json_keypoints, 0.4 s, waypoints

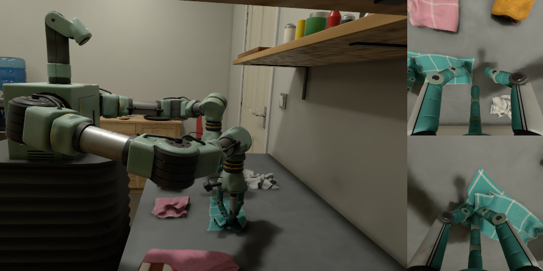R 555 -126 33, 0 0 -100, 5 100 0, 0, tips 0 -11 148, 5 4 148, -5 4 148. L 519 90 114, 0 0 -100, -50 87 0, 40, tips 0 28 146, 24 -14 147, -24 -14 147. Base. Camera 386 -898 443, 10 98 -20, 100 -9 4
{"right": {"points": [554.7, -126.0, 153.0, 554.1, -136.1, 33.0, 555.0, -116.1, 32.9], "thumb": [0.0, -11.0, 147.9], "index": [5.1, 3.9, 147.7], "middle": [-5.2, 3.6, 148.2]}, "left": {"points": [518.9, 90.3, 234.0, 503.9, 116.4, 113.9, 533.8, 64.0, 114.0], "thumb": [0.0, 28.4, 146.3], "index": [24.1, -14.1, 146.9], "middle": [-24.5, -13.8, 146.9]}, "base": [0.0, 0.0, 0.000]}

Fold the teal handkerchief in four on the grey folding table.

{"right": {"points": [554.8, -126.4, 145.2, 553.6, -145.2, 25.2, 555.7, -107.7, 25.2], "thumb": [0.0, 10.1, 136.2], "index": [-16.7, -10.2, 130.1], "middle": [17.6, -10.6, 130.3]}, "left": {"points": [518.8, 90.5, 234.0, 503.9, 116.4, 113.9, 533.7, 64.2, 114.0], "thumb": [0.0, 28.3, 146.0], "index": [24.4, -14.5, 146.1], "middle": [-25.1, -14.1, 146.3]}, "base": [-0.1, 0.2, 0.000]}
